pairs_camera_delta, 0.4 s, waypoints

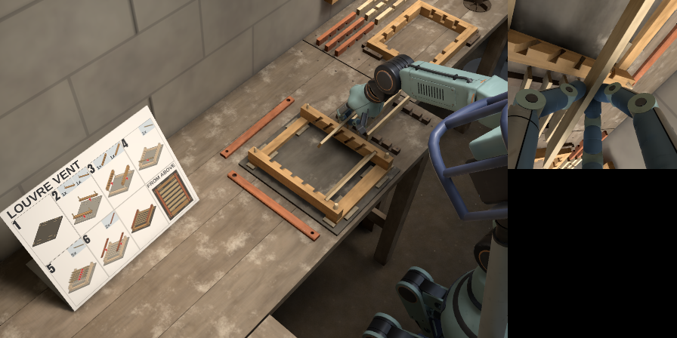R 252 -141 1545, -29 31 91, -67 -74 3, 4, tips 0 -16 147, 7 4 147, -5 4 147. Base. Camera 1260, 0 -62 -78

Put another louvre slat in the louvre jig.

position x=-100 y=+39 z=+2 rotation rx=+6.6 ry=-8.3 rz=+5.8 grip=-4 thumb thumb_x=+0 thumb_y=+6 thumb_z=-2 index index_x=-6 index_y=-3 index_z=-3 middle middle_x=+5 middle_y=-3 middle_z=-3 | base forward=+0 left=+0 turn_left=+0.0
